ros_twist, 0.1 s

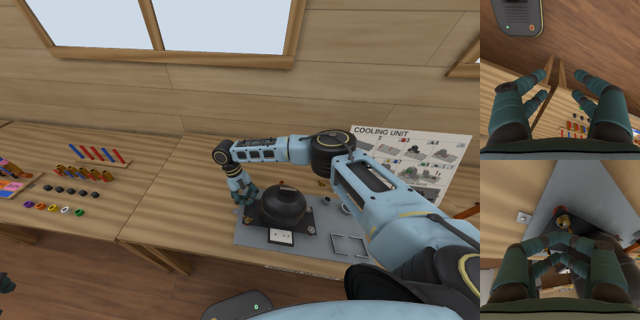R 430 -143 70, -38 -27 -88, 17 -96 23, 0, tips 19 -6 123, 19 5 122, -19 5 123, -19 -5 123. L 268 409 251, 0 0 -100, 0 100 0, 40, tips 18 28 131, 19 -28 131, -19 -28 131, -19 28 131. Base. Camera 130 -21 624, 67 -20 -72, -28 -96 0

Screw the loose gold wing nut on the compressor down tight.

right_twist: {linear: {x: 0.024, y: -0.023, z: 0.001}, angular: {x: 0.52, y: -0.31, z: 0.89}}
right_gripper: {position: 0.023}
right_thumb: {thumb_x: 0.000, thumb_y: 0.000, thumb_z: 0.000}
right_index: {index_x: 0.000, index_y: 0.000, index_z: 0.000}
right_middle: {middle_x: 0.000, middle_y: 0.000, middle_z: 0.000}
right_ring: {ring_x: 0.000, ring_y: 0.000, ring_z: 0.000}
left_twist: {linear: {x: 0.000, y: 0.000, z: 0.000}, angular: {x: 0.00, y: 0.00, z: 0.00}}
left_gripper: {position: 0.040}
left_thumb: {thumb_x: 0.000, thumb_y: 0.000, thumb_z: 0.000}
left_index: {index_x: 0.000, index_y: 0.000, index_z: 0.000}
left_middle: {middle_x: 0.000, middle_y: 0.000, middle_z: 0.000}
left_ring: {ring_x: 0.000, ring_y: 0.000, ring_z: 0.000}
cmd_vel: {linear: {x: 0.000, y: 0.000}, angular: {z: 0.00}}
